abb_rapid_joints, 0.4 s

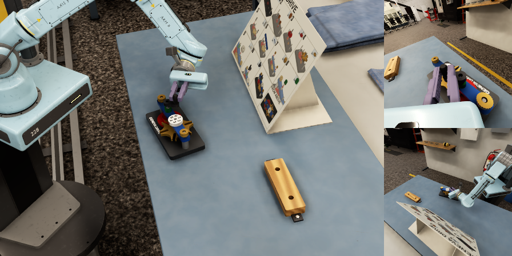R joints -52 58 -22 93 -90 98 -66, 567 162 111, 34 -94 -9, -94 -34 1, 12. Torso joints 537. Camera 1344 -786 1064, -46 60 -66, 83 56 -7
MoveAbsJ [-51.6,58.1,-21.6,92.7,-90.2,97.6,-65.9], vmax, fine, tool0;
g_MoveTo 12.3;
Set_torso [537.4];

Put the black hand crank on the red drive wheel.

MoveAbsJ [-51.4,59.1,-21.3,92.5,-90.0,97.4,-65.1], vmax, fine, tool0;
g_MoveTo 0.0;
